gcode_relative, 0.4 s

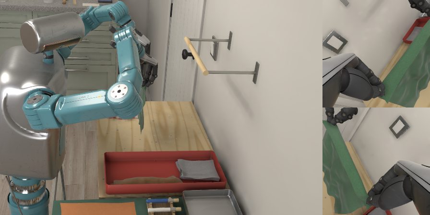R 468 -34 308, 0 0 -100, 90 44 0, 0, tips 14 37 125, 19 49 125, 4 48 126. L 468 187 308, 0 0 -100, -95 31 1, 0, tips 13 -40 125, 19 -46 124, 5 -50 126. Base. Camera 238 -1585 1019, 17 87 -46, 99 -15 8

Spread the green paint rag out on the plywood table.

T2 G91 G1 X0.0 Y-0.1 Z0.4
M100 (base) 0.0 -14.2 0.0
